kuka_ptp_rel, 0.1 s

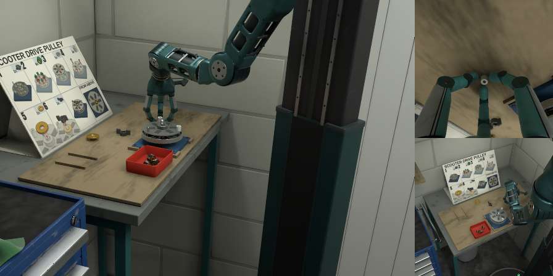R joints 85 23 71 -29 -66 -131, 73 -483 31, 0 0 -100, 63 78 0, 26, tips 0 -21 153, 18 11 152, -18 11 153. Torso joints 845. Base. Camera 1057 730 594, -66 -66 -37, -72 69 6

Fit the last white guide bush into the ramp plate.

PTP_REL {A1 -0.09, A2 -0.09, A3 0.21, A4 -0.02, A5 -0.15, A6 0.02}
GRIP(25.5)
